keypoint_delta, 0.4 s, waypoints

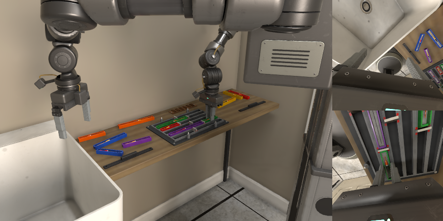R 203 573 1202, 0 100 1, -61 0 79, 17. L -282 372 739, 0 100 0, 33 0 94, 110. Base. Camera 597, -1 41 91, 100 2 0

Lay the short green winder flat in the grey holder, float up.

R501501500505500492493500508 L500500500 B500500500
